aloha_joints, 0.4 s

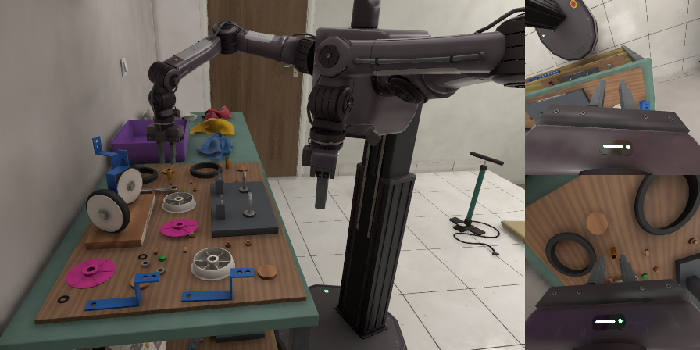R joints 106 48 -126 82 -67 14 67, 537 -345 84, 0 0 -100, -83 56 0, 26. L joints 132 69 -126 137 -82 13 115, 336 263 184, 0 0 -100, 63 77 0, 24. Torso joints 763. Base. Camera 745 812 531, -40 -82 -40, -90 43 2
[2.309, 1.199, -2.195, 2.393, -1.439, 0.220, 2.012, 0.22, 1.848, 0.834, -2.208, 1.426, -1.167, 0.243, 1.176, 0.24, 0.763, 0.000, 0.000, 0.000]

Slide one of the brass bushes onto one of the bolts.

[2.309, 1.199, -2.195, 2.393, -1.439, 0.220, 2.011, 0.22, 1.847, 0.832, -2.205, 1.428, -1.168, 0.242, 1.180, 0.24, 0.763, 0.000, 0.000, 0.000]
